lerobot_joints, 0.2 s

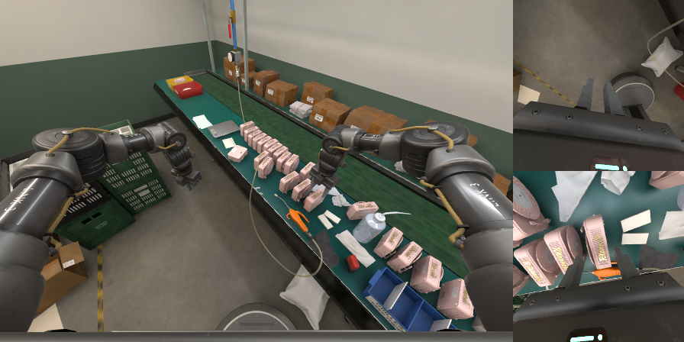R joints 88 24 -118 66 -63 9 9, 615 -284 123, 0 0 -100, -80 -60 0, 56. L joints 86 27 -108 67 -69 4 110, 611 289 134, 1 0 -100, -38 -93 0, 20. Torso joints 800. Base. Head 0 46. Camera 131 0 747, 70 0 -72, 0 -100 0
{"right_j1.pos": 87.9, "right_j2.pos": 23.7, "right_j3.pos": -117.9, "right_j4.pos": 66.3, "right_j5.pos": -62.8, "right_j6.pos": 9.2, "right_j7.pos": 8.8, "right_grip.pos": 51, "left_j1.pos": 85.6, "left_j2.pos": 26.6, "left_j3.pos": -108.4, "left_j4.pos": 67.3, "left_j5.pos": -69.4, "left_j6.pos": 3.8, "left_j7.pos": 110.0, "left_grip.pos": 18, "t1.pos": 799.6, "forward.pos": 0.0, "left.pos": 0.0, "turn_left.pos": 0.0, "pan.pos": 0.0, "tilt.pos": 45.8}

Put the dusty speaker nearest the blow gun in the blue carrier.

{"right_j1.pos": 86.7, "right_j2.pos": 23.1, "right_j3.pos": -118.1, "right_j4.pos": 64.9, "right_j5.pos": -62.0, "right_j6.pos": 9.1, "right_j7.pos": 8.3, "right_grip.pos": 51, "left_j1.pos": 85.6, "left_j2.pos": 26.5, "left_j3.pos": -108.4, "left_j4.pos": 67.2, "left_j5.pos": -69.4, "left_j6.pos": 3.9, "left_j7.pos": 109.9, "left_grip.pos": 18, "t1.pos": 799.6, "forward.pos": 0.2, "left.pos": 0.0, "turn_left.pos": 0.0, "pan.pos": -0.1, "tilt.pos": 45.8}
